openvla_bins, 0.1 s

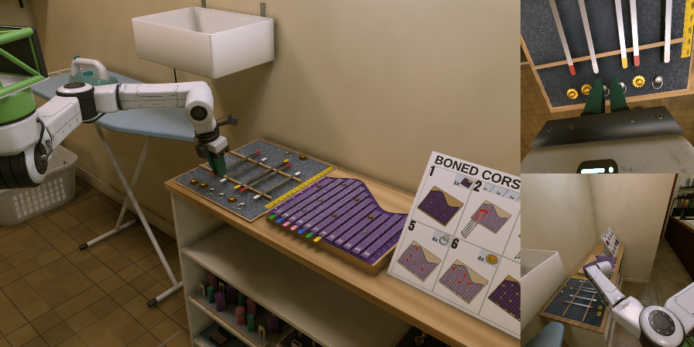R -122 -9 1430, 19 77 61, 73 31 -61, 15. Base. Camera 752, -3 -88 -48

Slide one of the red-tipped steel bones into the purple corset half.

117 123 140 128 128 128 40 128 128 128
